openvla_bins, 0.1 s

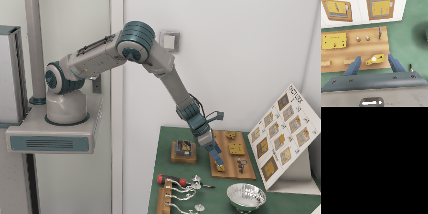R 217 182 1430, 54 79 30, -5 39 -92, 74. Base. Camera 779, 4 -92 -39

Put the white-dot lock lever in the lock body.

128 129 128 128 128 128 172 128 128 128
